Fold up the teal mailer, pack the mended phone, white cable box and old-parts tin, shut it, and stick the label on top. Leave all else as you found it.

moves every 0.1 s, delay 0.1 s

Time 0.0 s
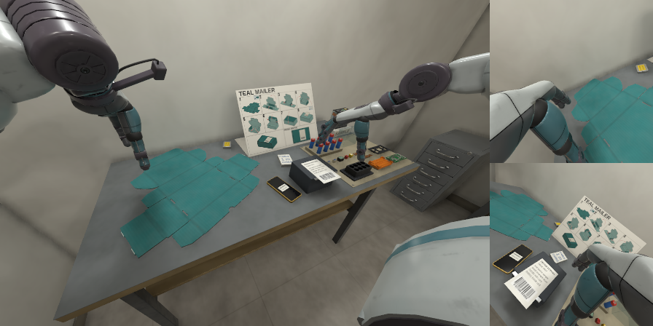C537 R582575371500600499439500579119t521486652i530630654m506630655e655482261 L430555341500600500560500420119t522514652i530370654m506370654e364521240 E462537

hold
R500497500 L500497500e500507502
R500491500e505500499 L501491500e502516506
R500484500e508497499 L501484499e504518509
R501478500e508492498 L501477500e506515509
R501473500e507489497 L500472500e508510510
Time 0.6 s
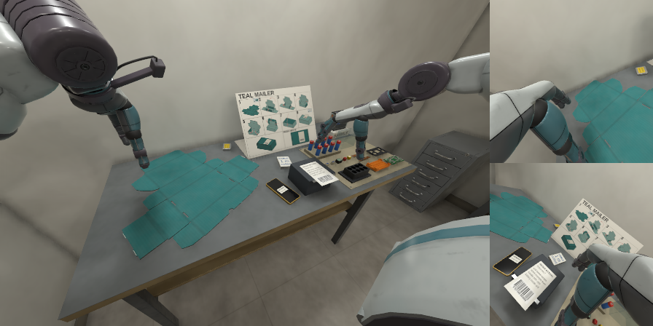C537 R582574372500600500439500579119t521486652i530630654m506630655e657486262 L430554341500600500560500420119t522514652i530370654m506370654e364530243 E462537

R500476500e505488499 L500477500500500501500e508504507
R499481500500500500500e504486500 L500482500e506500505
R499482500e504486500 L500483500e506498504
R500481500e504485500 L500481500e507497504
R500478500e504484500 L500478500e508497505
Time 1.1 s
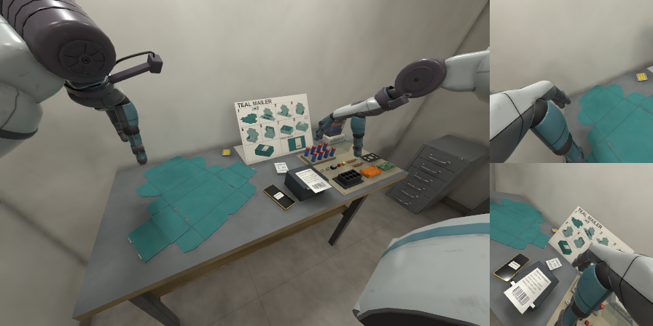C537 R580573374500600500439500580119t521486652i530630654m506630655e658490263 L428553344500600501560501420119t522514652i530370654m506370654e366543249 E462537

R500479500e503483501 L500479500e508498505
R500480500e503484501 L500481501e509500506
R500482500e503484501 L500483501e511503507
R500486501e503484503 L500488501e511506505
Re501489503 L500496500499500500500e511513505
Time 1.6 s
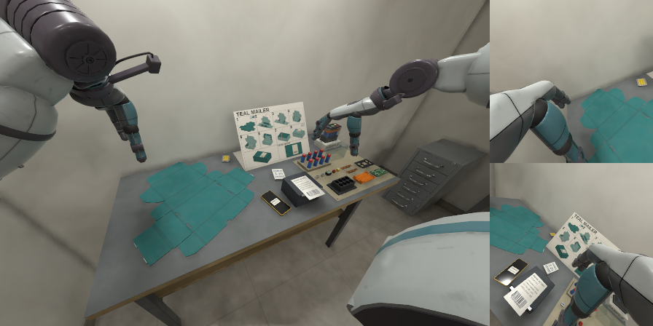C537 R579573376500600500439500580119t521486652i530630654m506630655e658493266 L426553346500600501560501420119t522514652i530370654m506370654e369554254 E462537

Le507512505
hold
hold
R500499499
hold
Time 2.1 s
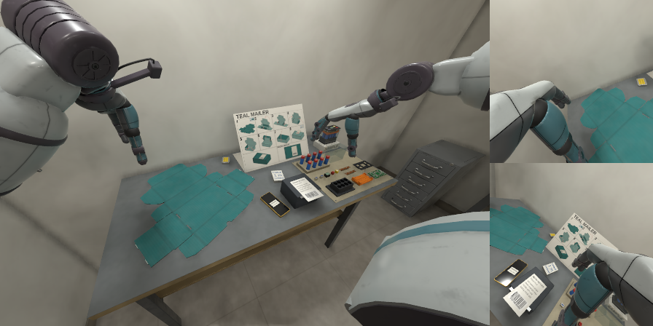C537 R578575377500600500439500580119t521486652i530630654m506630655e658493267 L426555346500600500560500420119t522514652i530370654m506370654e372560256 E462537

B494500496
L500500501 B483499488
B469498478
R505497496 B455498469
B445498462
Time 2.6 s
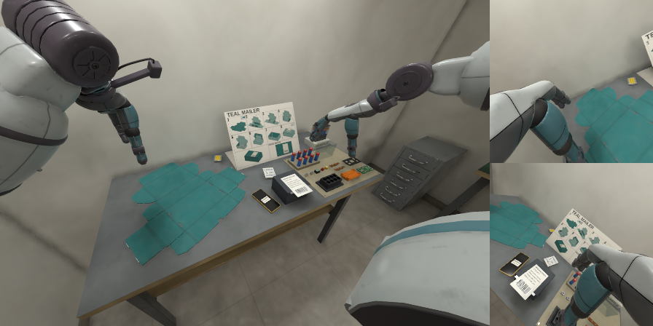C537 R578575377501600499439501579119t521486652i530630654m506630655e656492269 L426556346500600499560499420119t522514652i530370654m506370654e371560254 E462537

B440498458
B438498457
B440498458
B446499462
B455499468
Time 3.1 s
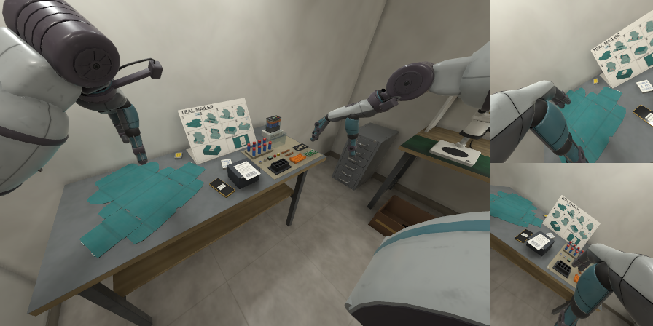C537 R578575377500600500439500580119t521486652i530630654m506630655e654493271 L426555347499600500560500420119t522514652i530370654m506370654e368560256 E462537

B467499476
B481499486
hold
hold
hold
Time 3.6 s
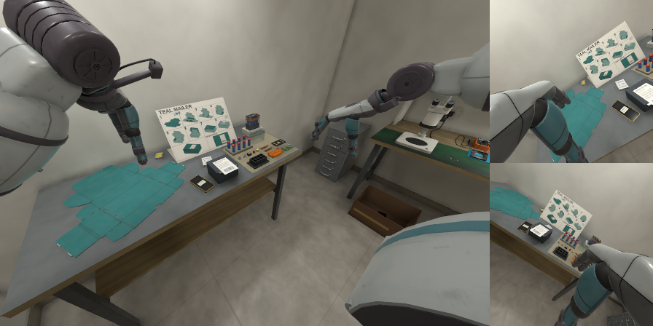C537 R578575377499600500439499580119t521486652i530630654m506630655e657493267 L426555347499600500560501420119t522514652i530370654m506370654e371560256 E462537

hold
hold
hold
hold
hold
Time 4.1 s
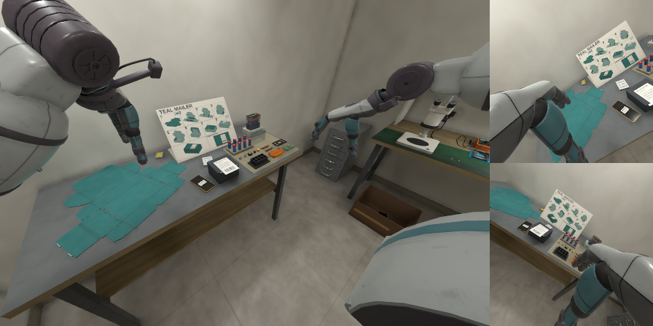C537 R578575377500600500439500580119t521486652i530630654m506630655e657493267 L426555347500600500560500420119t522514652i530370654m506370654e371560256 E462537

hold
hold
hold
Ri499500500m500495500
Ri496500500m500471496
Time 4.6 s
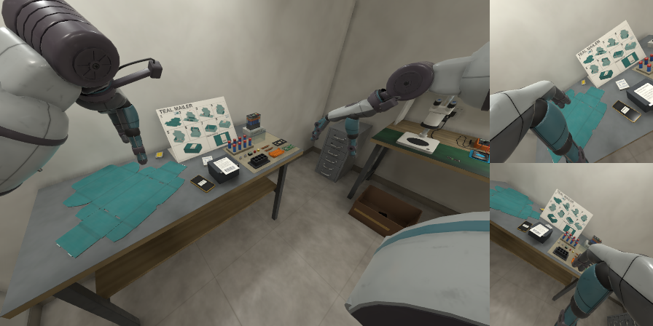C537 R578575377500600500439500580119t521486652i530630654m506630654e657493267 L426555346500600500560500420119t522514652i530370654m506370654e372560256 E462537

Ri494500499m501438475
Ri493500499m502438452
Rm502461449
Rm502485469
Rm501496489
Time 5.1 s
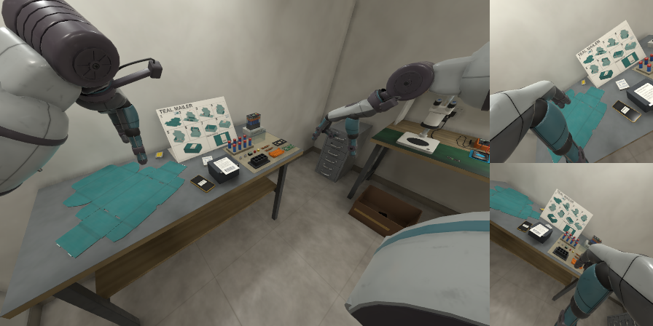C537 R578575377500600500439500580087t521486652i522630653m508558603e658493267 L426555346500600500560500420119t522514652i530370654m506370654e372560256 E462537

Rm500498493
hold
Rm500499496
R490501502t500503501i500490502 L496502499500501500500t500497501i500503501m500503500e496498495
R469504505500499500500t500506501i500486502 L489507497500502500500t500494501i500506501m500507500e487494484
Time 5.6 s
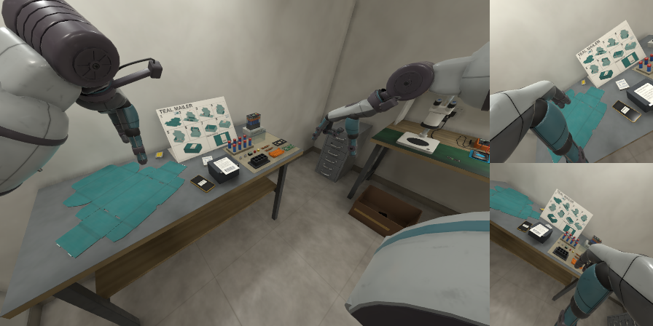C537 R578575377500600500439500580085t521486652i522629653m508555593e658493267 L426555346500600500560500420119t522513652i530370654m506370654e372560256 E462537

R451506508500498500500t500509501i500485501 L482512495500503500500t500491501i500509501m500510500e481490475
R444507510500498500500t500510500i500489500 L478514495500504499500t500490500i500510500m500510500e479488470
R445507510500498500500t500510500i500490500 L478513495500504499500t500490500i500510500m500510500e480487470
R447507509t500511500i500490496 L480512494500504500500t500497500i500501500m500501500e481487470
R448507508501498501500t500511500i501489491 L482512494501504500500t500486501i500508501m500506500e484492472
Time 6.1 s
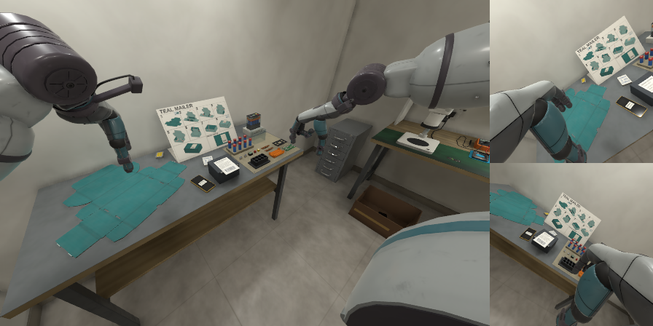C537 R553578382501600499437501578060t522501653i522607654m508554593e653493286 L417562344499600499555500416094t522499653i530385655m506384654e363555244 E462537

R447506509501498501500t500510499i502490486 L482511494501504499500t499497500i500502500m500502500e487500474
R448506509t500510494 L481513494500504499500m500504500
R453506509500498500500t501511487i501497492 L482511496500504499500t500499500m500502500
R458506507t502511482i501497494 L484510496500503500500t500501500i500498500m500501500
R465505506t501505490 L487507496500502500500t500499500i500499500
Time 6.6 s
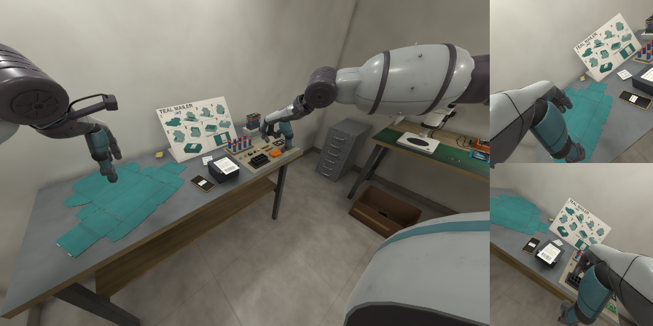C537 R526581387500600499434501575035t523519644i524594638m508554593e646511313 L407568342500600500548500413086t521494654i530387655m506388654e357555232 E462537

R472503504501499500500t501503492 L491506497500502500500t500502500i500502500
R477503504t500501501i500497499m500500499 L492506498500502500500
R478503504t500499500i500501500m500500501 L492506498
R476504504500499500500t500500499m500500501e473563522 L491506497501502500500
R469505505i500501500e463555525 L488507497501503500500
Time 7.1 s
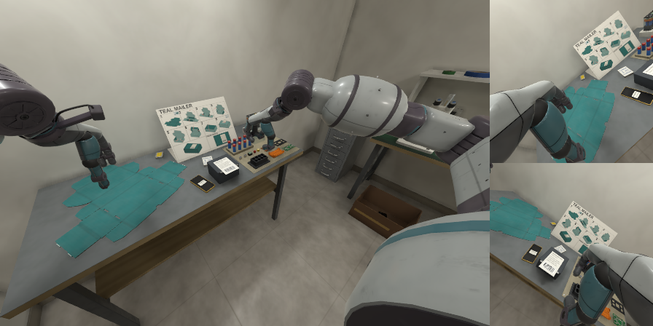C537 R512583390500600500434500575029t524523636i525591635m508554593e636549329 L402571340499600500546500411087t521495654i530389655m506388654e354557227 E462537

R463504505500498500500e456552526 L486509496500503500500
R457505506t500501499 L485510496500503499500
R452507508501498499500 L483511495500503499500e498513485
R447507508501498499500 L481513494500503500500
R445507508501498499500 L480514494500504500500
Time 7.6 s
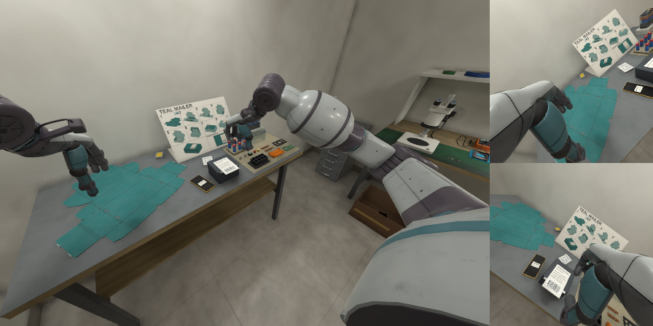C537 R490586394500600499431500573028t524524633i525592635m508554593e613575343 L394576338500600500540500409087t521495654i530389655m506388654e352561219 E462537

R445507508501498500500 L480513494500504500500
R446507509501498500500 L481512495500504500500
R447507509501498500500 L481512495501504500500
R447507509501498500500 L481512494501504500500
R446507508501498500500 L480512494500504500500
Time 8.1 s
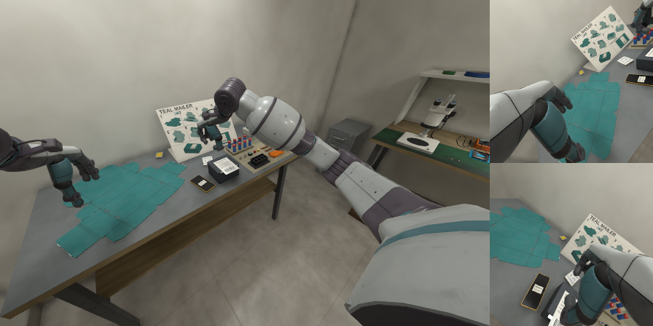C537 R462589399500600499429501570028t524524633i525592635m508554593e582586353 L384583336500600500533500406087t521495654i530389655m506388654e351565210 E462537

R446507509501498500500 L480512495500504499500
R447507509501498501500 L481513495500504499500
R448507509 L481513494500503500500
R447507509501498501500 L481512494501504500500
R447507510e453494501 L481513494501504500500e498501484
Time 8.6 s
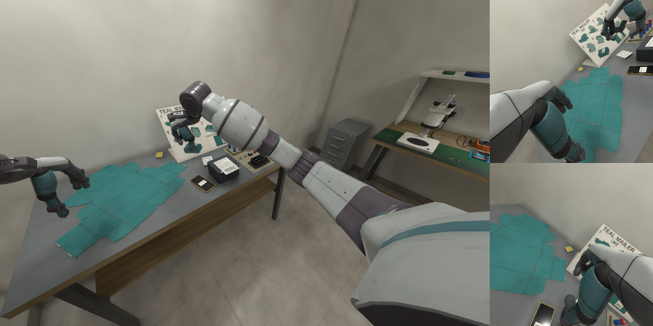C537 R433593404500600499427501568028t524524633i525592635m508554593e553588357 L373590333500600500526500404087t521495654i530389655m506388654e350568202 E462537

R447507509501498501500 L480513494500504500500
R447507509 L481512495500504500500
R457507508501499501500 L484510496500503500500
R478504505 L492505498
L499501499
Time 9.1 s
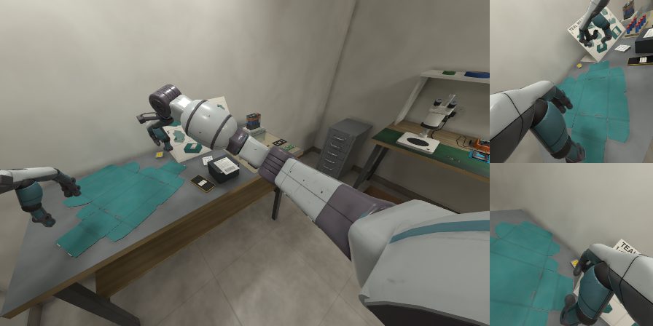C537 R408596409501600499424501566028t524524633i525592635m508554593e528584357 L364596331500600500520500402087t521495654i530389655m506388654e350569195 E462537

R504500501501500501500
hold
hold
hold
R498502501 L499501500
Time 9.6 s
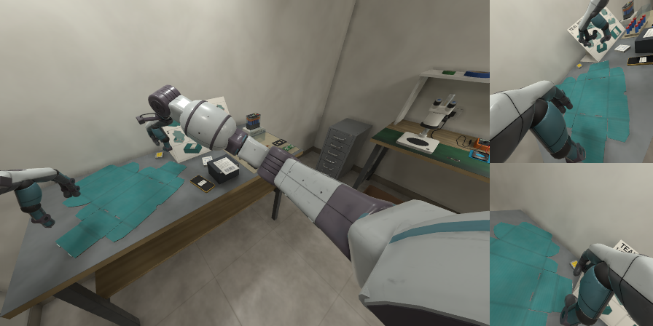C537 R408596409500600500424500566028t524524633i525592635m508554593e527584357 L364596331500600500520500402087t521495654i530389655m506388654e349569195 E462537

L499501500
hold
L500500500
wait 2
Le502508502
Le505517504
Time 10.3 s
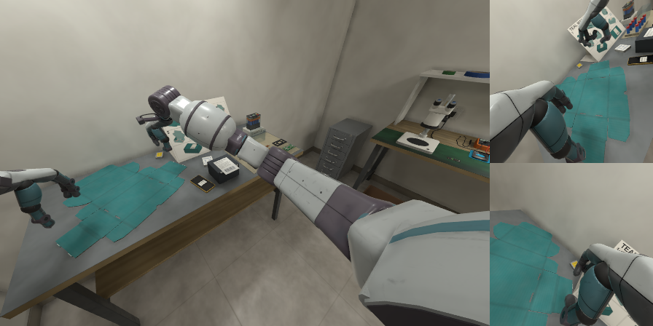C537 R407596410500600500424500566028t524524633i525592635m508554593e527584357 L363596331500600500520500402087t521495654i530389655m506388654e349569195 E462537

Le507522506
L500500501e508524508
Le506518506
hold
hold
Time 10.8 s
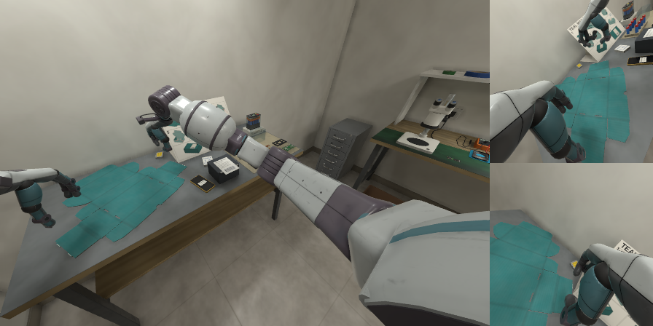C537 R407596409500600500424500566028t524524633i525592635m508554593e527584356 L364596331500600500520500402087t521495654i530389655m506388654e353579198 E462537

hold
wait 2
E507500
E529498
E562496
E594494
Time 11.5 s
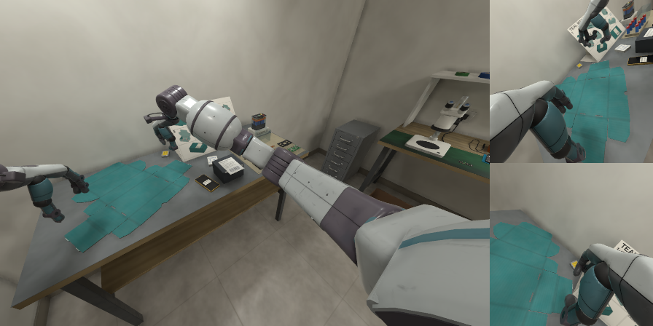C537 R418596415500600500429500570028t524524633i525592635m508554593e535584354 L370596339500600500514500401087t521495654i530389655m506388654e351579207 E465537

E614493
E614492
E594494
E559496
hold
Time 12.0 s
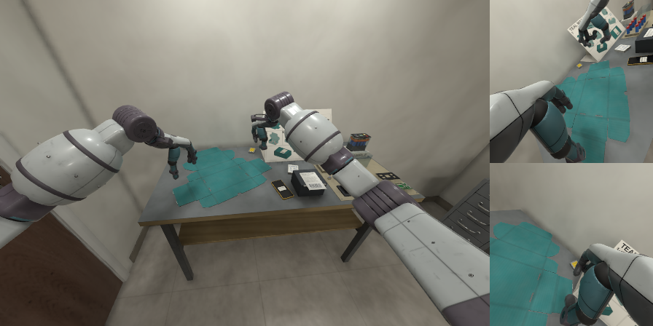C535 R525597428500600500475500597028t524524633i525592635m508554593e594585317 L445597388500600500461500408087t521495654i530389655m506388654e360580285 E496535

hold
hold
hold
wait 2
R496516514498501499500 L495512518505503500500
R492533528496502499500 L490524537509506500500
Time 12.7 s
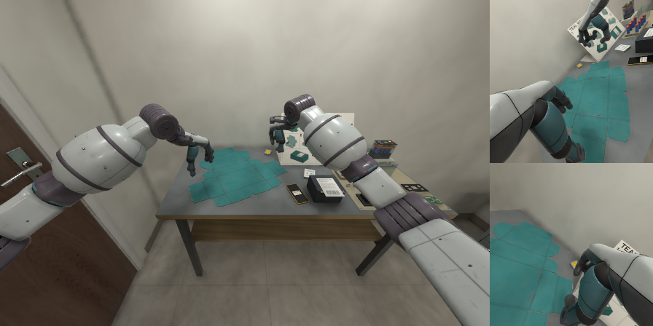C534 R538597426500600500481500598028t524524633i525592635m508554593e599585310 L455597391500600500455500411087t521495654i530389655m506388654e364580293 E500534

R490543535494503499500 L487533547511508501500
R490542536495503499500 L487532548512508501500
R492540533496503499500 L488532544512508501500
R493541529497503498500 L489533540512507500500
R494545522499502498500 L491541531509505500500
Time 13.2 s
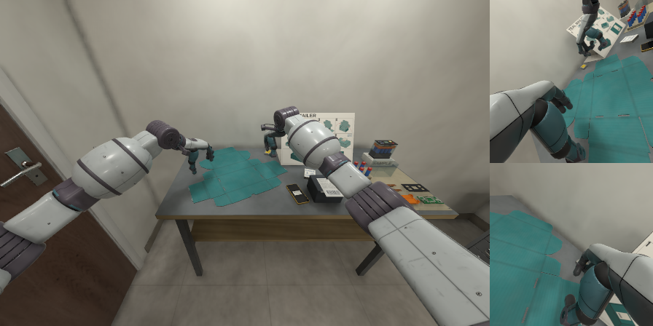C534 R534617442500599490486510598028t524524633i525592635m508554593e581582318 L450611413500598518443515419087t521495654i530389655m506388654e369587294 E500534

R494547514500501499500 L492547521506503500500
R498536507e489505500 L496536511
R500519503e497503499 L499519503
R502509500e501503500 L500509499
R500509499e500505499 L501510498
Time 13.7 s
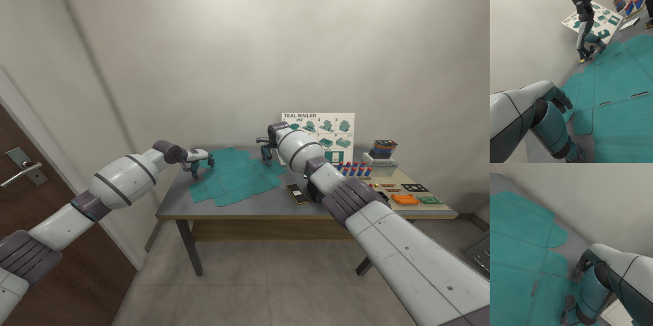C535 R532636449501599488488513598028t524524633i525592635m508554593e569582321 L447629424502597526439522424087t521495654i530389655m506388654e373595293 E500534

R500507500 L500507500
hold
hold
hold
Lt501500499
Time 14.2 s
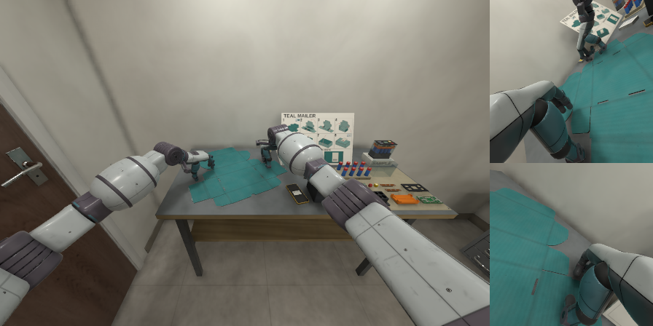C534 R532638449501599488488512599028t524524633i525592635m508554593e569583321 L447630424501597526439521423087t521495654i530389655m506388654e373595293 E500534

hold
R500500500
R501500500 Lt501501500
hold
hold
Lt501500501
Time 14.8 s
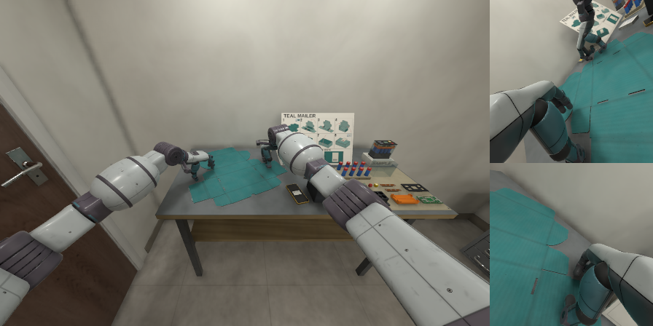C534 R532638449501599488488512599028t524524633i525592635m508554593e569583321 L447630424501597526439521423087t521496653i530389655m506388654e373595293 E500534

hold
R499501500
R498504500
R498505500
hold
Ri500501501 Lt501501500
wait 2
R497502496i499501502 L502504496
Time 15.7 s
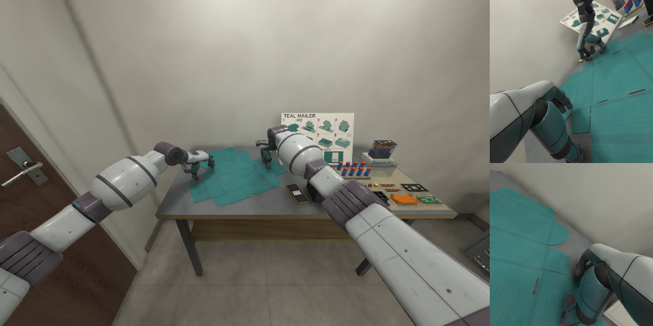C534 R531638449501599489488511599028t524524633i525591634m508554593e569584321 L447630424501597526439521423087t521495653i530389655m506388654e373595293 E500534

R493502491 L503503492
R491502487i500501502 L498503491500501500500
R489503485 L491503492500502500500t503502500e489496491
R489503485 L487503493500502499500
R490503484 L486503493500503499500t502504500
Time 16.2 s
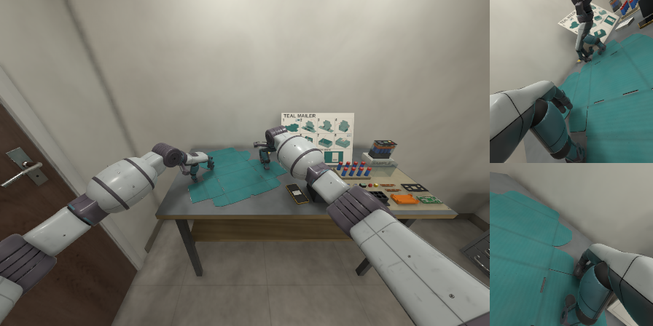C534 R528638444501599489488511599029t524524633i524593636m508554593e573588319 L446631421501597526438521424085t521494653i530389655m506388654e370595291 E500534

R491504483 L486503494500504499500
R492504481i500499500 L487503494501504500500t500504500
R493503480 L488503494500505500500
R494503478 L488503494500506500500t499504500
R495503476i500499500 L489503495500506499500t499504499
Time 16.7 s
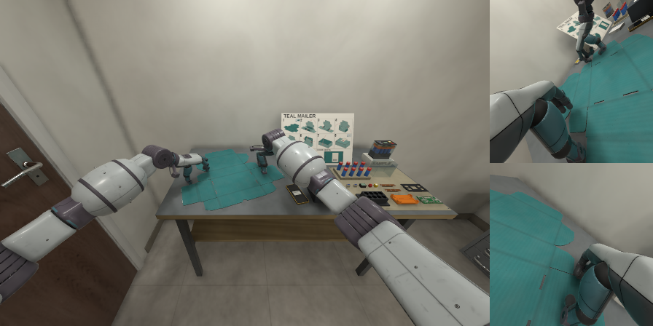C534 R524638435501599490488511599029t524524633i524593636m508554593e579594314 L439631418503596526433521429086t523495654i530389655m506388654e365593287 E500534

R497503475 L491504495500507499500
R498503473 L491504495500508500500t498503499
R499503472 L492503496500508500500
R499502470i500499500e519510487 L493503496500508499500
R499502468e520509487 L494503496500509499500t499503500
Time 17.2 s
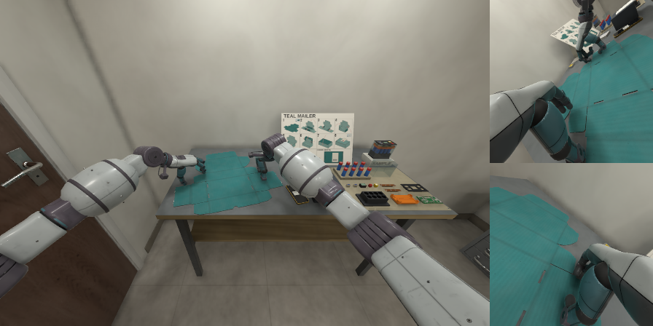C534 R522638422501599490488510599028t524524633i524592635m508554593e587601307 L435631415506596526425521438087t522496653i530389655m506388654e363592285 E500534

R500502466 L496503496500510500500
R501502465 L497503496500511500500
R501502464 L499503497500512499500
R501502465 L500503497499511499500e504498506
R501502477i500500499 L500503499499507500500
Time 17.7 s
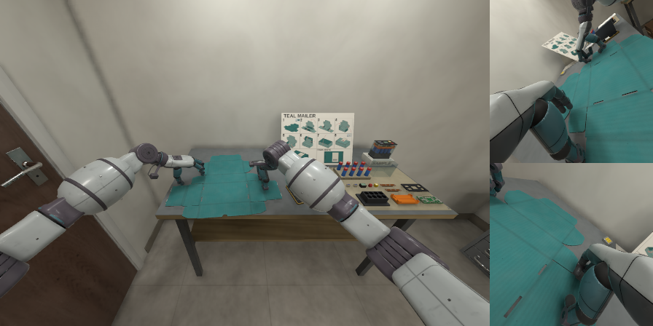C534 R522638404501599490488511599028t524524633i524592635m508554593e597607299 L434630413511596525414522453088t521497653i530389655m506388654e363592286 E500534

L499503500500503500500t500502500
hold
Lt499501500
R500498500i500500501 L501501500
R502480499500501500500 L508489498499504501500t499501500
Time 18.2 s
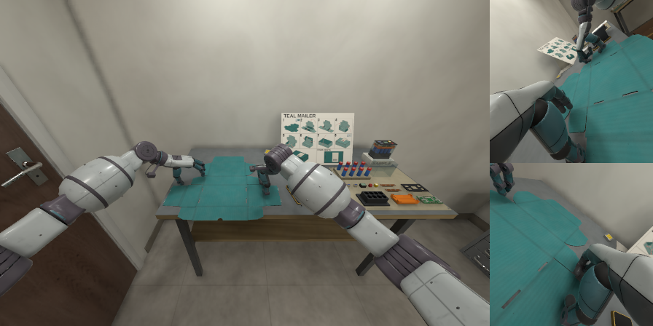C534 R522638398501599489488512599028t524524633i525592634m508554593e600609296 L434631412512596523412521458088t522496653i530389655m506388654e364591287 E500534

R502463496502501500500 L516479494499509503500
R491466480507502500500e510496497 L525482487498513505500t500499500
R478484463511503501500e510510486 L531495480497516507500t501499500
R470497454513503501500 L533503478497518508500
R468501454513503501500 L531505479497517507500t501499500
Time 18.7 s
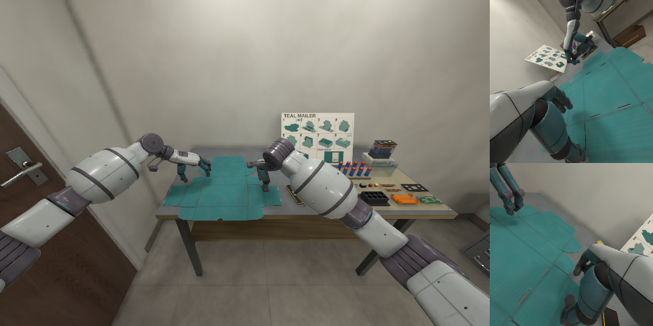C534 R518626390501600498491502600028t524524633i525592635m508554593e603608294 L443625406509598519404514474088t521497653i530389655m506388654e367588292 E500534

R467503454513504500500 L528513481497516506500t500499500
R467503454513504500500 L524519484497513506500
R467502453513503501500e489521485 L515518490498508504500
R468503454513503501500e487521486 L505513496
R470508458515504500500e485523484 L500511499
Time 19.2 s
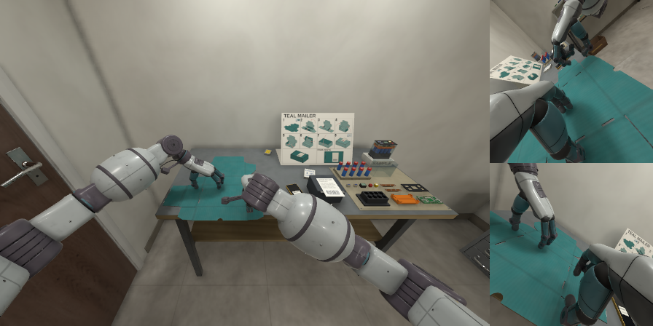C534 R501627367500597523497477597028t524524633i525592635m508554593e601621284 L456632397502599514400502498087t521496653i530389655m506388654e373589297 E500534

R473515464516503500500e487524481 L499512500
R482526480517502500500e497520477 L499513500
R493535496516501500500e506515476
R498527503511500500500 Lt502500500
R499512502504499500500 Li501499499
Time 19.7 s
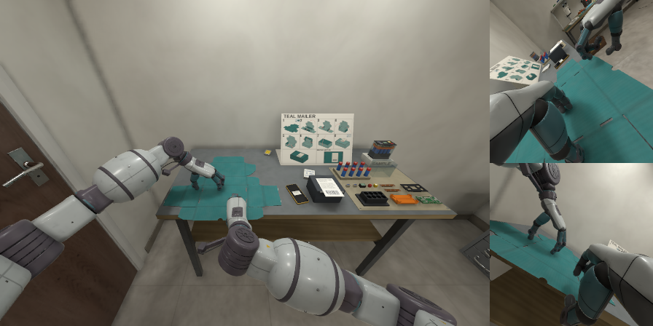C534 R490635355501587550502450587028t524524633i525592635m508554593e597631275 L456633397502599515400502498087t520496653i529389655m506388654e374590298 E500534

Rm500500499 Lt502499501
Li502499500
Lt503499501
hold
R500502502
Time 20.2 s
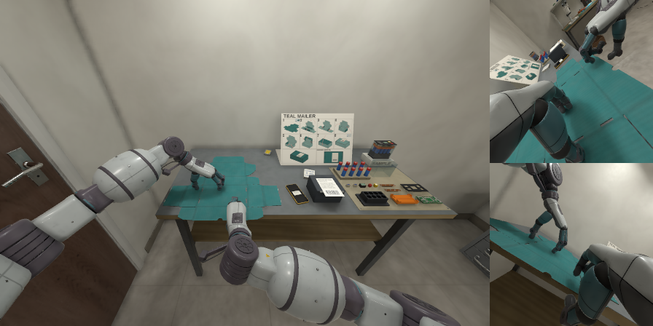C534 R490638355501585553501447585028t524524633i525592635m508554593e598632273 L456633397501599514400501498087t521496653i530389654m506388654e374590298 E500534

hold
R500502502 Lt503499500
hold
R499501502
hold
R498505504
R497512507
R496514511 Lt504499501
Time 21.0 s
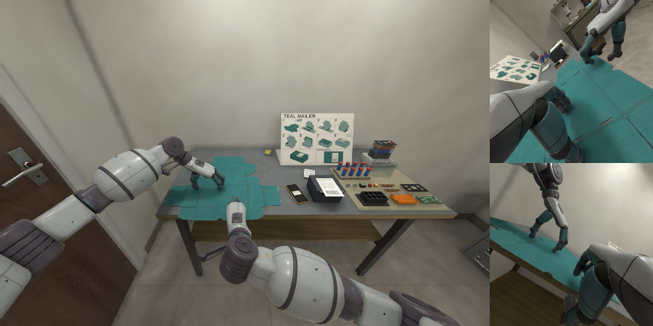C534 R490639356501585553502447585028t524524633i525592635m508554593e598632273 L456633397501599515400501498087t521496653i530388654m506388654e374590298 E500534

R497508516
R499499517
R500490511e499494509 Lt504499500i502500501
R500484506498500500500e499492511
R500480506495500500500e496491514
